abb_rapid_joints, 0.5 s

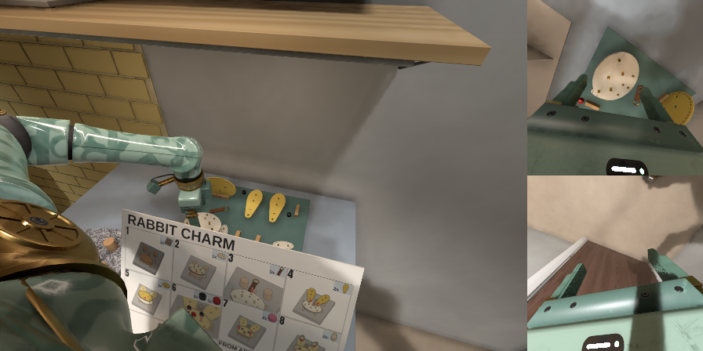R joints 22 17 79 97 97 157 57, 169 -628 55, 0 0 -100, 50 86 0, 110. L joints 38 86 -60 108 100 -77 0, 337 472 74, -1 -1 -100, 71 70 -1, 94. Torso joints 379. Base. Head 40 41. Camera 116 54 604, 57 48 -66, 64 -77 0
T_ROB_R: MoveAbsJ [22.1,16.7,79.0,97.0,97.1,156.7,56.7], vmax, fine, tool0;
T_ROB_R: g_MoveTo 110.0;
T_ROB_L: MoveAbsJ [37.9,86.1,-60.2,108.0,99.9,-77.2,-0.1], vmax, fine, tool0;
T_ROB_L: g_MoveTo 94.0;
Set_torso [379.4];
Set_base [0.0,0.0,0.0];
Set_head [40.0,41.3];

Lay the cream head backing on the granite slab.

T_ROB_L: MoveAbsJ [35.7,83.1,-61.5,104.9,95.8,-73.4,-1.2], vmax, fine, tool0;
Set_head [39.9,41.3];
